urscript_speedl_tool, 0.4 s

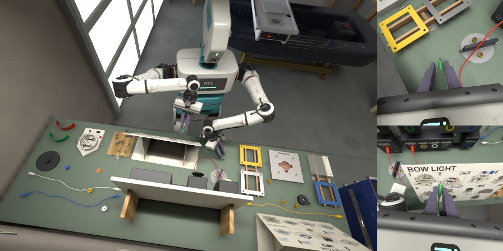R 25 841 508, -12 93 -35, -95 0 32, 13. L 274 1077 459, 45 85 -28, -54 1 -84, 26. Base. Camera 1112, 5 85 53, 100 -6 0

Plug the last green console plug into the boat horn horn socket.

speedl(in_tool([0.000, 0.000, 0.000, 0.00, 0.00, 0.00]), a=5) # right
rq_move(255) # right
speedl(in_tool([-0.022, -0.001, 0.035, 0.00, 0.00, 0.02]), a=5) # left
rq_move(204) # left
set_base([0.000, 0.000, 0.000])
